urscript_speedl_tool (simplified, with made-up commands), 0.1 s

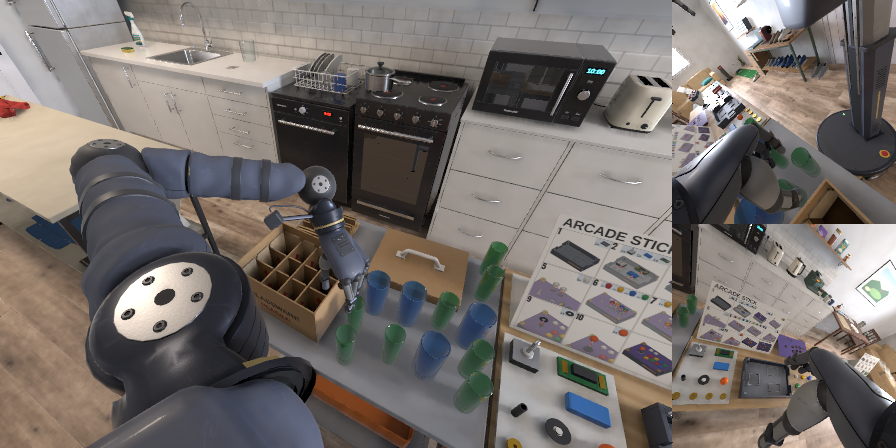R 452 205 -26, 0 100 0, 81 0 58, 96, tips 15 -12 123, 21 106 124, 4 106 125, -13 107 122, -28 104 102. L 1 488 327, -9 99 -9, -63 2 78, 36, tips 15 -11 124, 15 -82 126, 6 -44 73, -10 -40 66, -21 -39 60. Base. Head 54 42. Camera 1475, 0 67 74, 100 0 0

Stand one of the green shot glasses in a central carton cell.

right: speedl(in_tool([0.000, 0.000, 0.000, 0.00, 0.00, 0.00]), a=5)
right: rq_move(0)
right: set_thumb([0.000, 0.000, 0.000])
right: set_index([0.000, 0.000, 0.000])
right: set_middle([0.000, 0.000, 0.000])
right: set_ring([0.000, 0.000, 0.000])
right: set_little([0.000, 0.000, 0.000])
left: speedl(in_tool([0.010, -0.132, 0.056, -0.15, 0.09, 0.47]), a=5)
left: rq_move(164)
left: set_thumb([0.000, -0.025, 0.000])
left: set_index([0.000, 0.018, 0.000])
left: set_middle([0.000, 0.000, 0.000])
left: set_ring([0.000, 0.000, 0.000])
left: set_little([0.000, 0.000, 0.000])
set_base([0.000, 0.000, 0.00])
set_head([0.00, 0.00])
